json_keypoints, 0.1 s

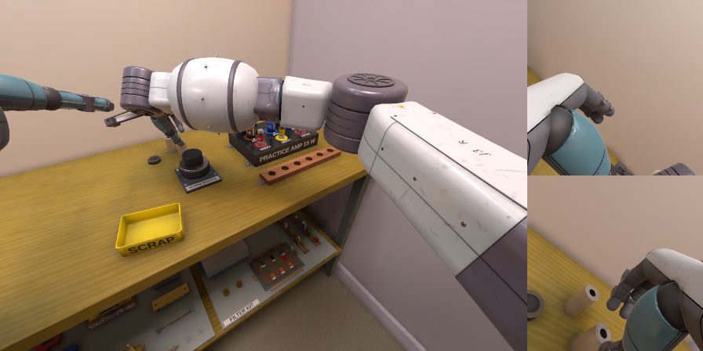R 955 92 88, 26 -24 -94, 96 12 24, 42, tips 21 27 153, 33 89 155, 9 89 154. L 690 210 298, 85 -39 -34, -43 -90 -5, 119, tips 21 13 152, 30 -130 154, 6 -130 154. Base. Head -14 38. Camera 263 -21 416, 77 -20 -61, -25 -97 0
{"right": {"points": [923.9, 120.5, 200.5, 925.3, 88.3, 80.9, 985.2, 95.5, 95.7], "thumb": [20.9, 26.7, 152.9], "index": [33.4, 89.3, 154.6], "middle": [9.1, 89.0, 154.4]}, "left": {"points": [587.3, 257.8, 338.9, 659.5, 147.9, 294.8, 719.9, 272.9, 301.2], "thumb": [21.3, 13.5, 151.9], "index": [29.9, -129.6, 153.6], "middle": [5.8, -130.1, 154.5]}, "base": [0.0, 0.0, 0.000], "head": [-0.252, 0.660]}

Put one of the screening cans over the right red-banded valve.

{"right": {"points": [931.0, 126.8, 195.4, 926.6, 93.8, 75.9, 987.1, 91.1, 90.7], "thumb": [21.1, 27.1, 152.9], "index": [33.6, 89.4, 154.2]}, "left": {"points": [587.7, 257.9, 338.7, 659.8, 147.9, 294.6, 720.3, 272.8, 300.9]}, "base": [0.0, -0.2, 0.000]}
